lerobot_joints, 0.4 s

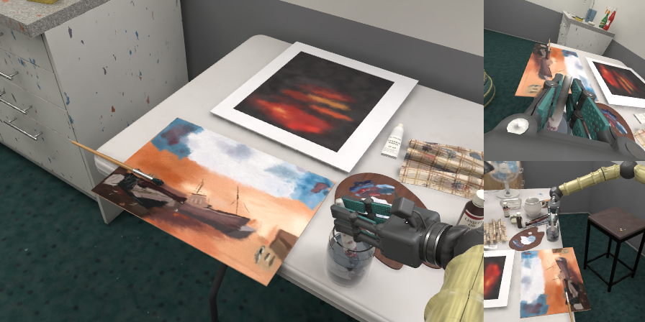R joints 106 58 47 62 4 -75 -108, 856 -490 147, 17 91 -38, 98 -18 0, 18. Torso joints 535. Camera 339 -633 754, 60 42 -69, 57 -82 -1
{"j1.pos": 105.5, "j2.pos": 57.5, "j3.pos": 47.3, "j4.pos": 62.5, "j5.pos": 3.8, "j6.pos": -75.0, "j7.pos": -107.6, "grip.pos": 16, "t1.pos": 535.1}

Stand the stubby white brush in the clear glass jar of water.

{"j1.pos": 105.4, "j2.pos": 57.4, "j3.pos": 47.3, "j4.pos": 62.3, "j5.pos": 3.8, "j6.pos": -75.1, "j7.pos": -107.7, "grip.pos": 50, "t1.pos": 535.1}
